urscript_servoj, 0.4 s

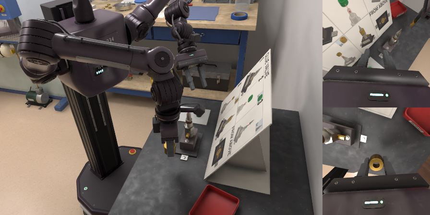R joints 126 14 -129 83 -66 38 -69, 553 -108 100, 0 0 -100, 69 -72 0, 35. L joints -20 127 36 136 -38 -2 -42, 481 135 175, 61 -34 -72, -49 -87 -1, 36. Torso joints 623. Base. Camera 937 -513 670, -57 57 -60, 74 67 -7
servoj([2.2075, 0.2502, -2.2601, 1.4452, -1.1457, 0.6703, -1.2101]) # right
rq_move(173) # right
servoj([-0.3487, 2.2106, 0.6198, 2.3789, -0.6586, -0.0337, -0.7324]) # left
rq_move(172) # left
set_torso([0.623])
set_base([0.000, 0.000, 0.0000])

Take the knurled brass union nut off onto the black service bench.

servoj([2.0767, 0.3192, -2.2457, 1.4526, -1.1257, 0.5312, -1.2103]) # right
rq_move(254) # right
servoj([-0.6419, 2.5107, 0.9858, 2.2932, -0.7954, -0.1795, -0.3765]) # left
set_base([0.000, 0.000, -0.0002])
